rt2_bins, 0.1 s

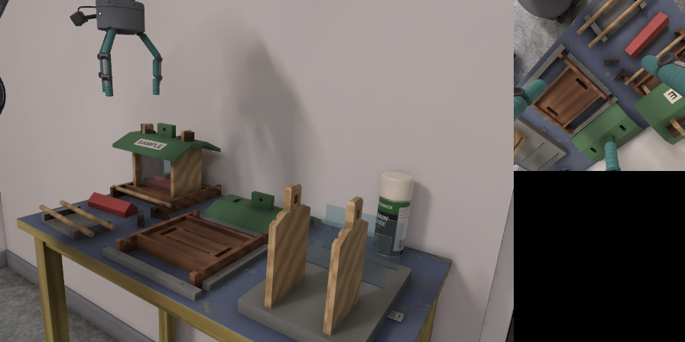R 501 235 314, 0 0 -100, -39 92 0, 128. Base. Camera 295 -697 385, 51 82 -26, 86 -51 5

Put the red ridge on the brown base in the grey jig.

0 131 133 122 127 128 133 0 128 128 128
